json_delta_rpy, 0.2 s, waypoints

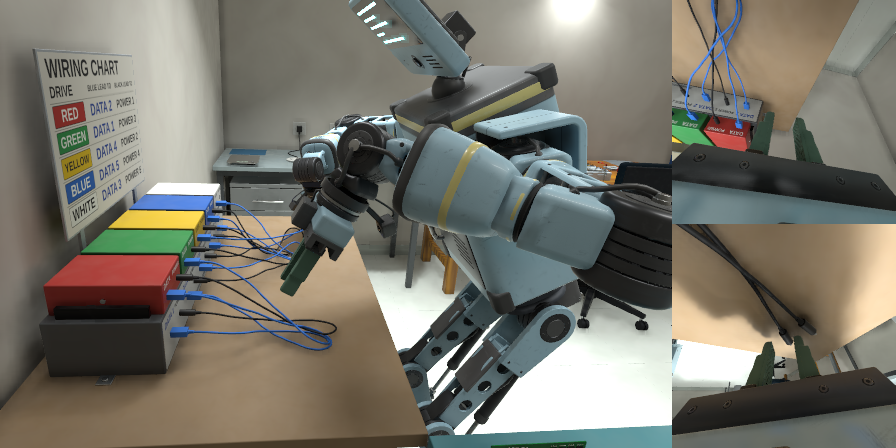R 321 -345 830, -36 -33 -87, 67 -74 0, 28. L 451 391 1003, 49 1 -87, 0 100 1, 28. Base. Camera 458 948 1288, -11 -93 -34, -99 10 5

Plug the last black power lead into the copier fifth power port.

{"right": {"position": {"x": 0.7, "y": -2.2, "z": -3.7}, "rotation": {"roll": 0.0, "pitch": 0.4, "yaw": 0.0}, "grip": 0.21}, "left": {"position": {"x": 0.0, "y": -0.1, "z": 0.0}}, "base": {"forward": 0.2, "left": 0.0, "turn_left": 0.0}}
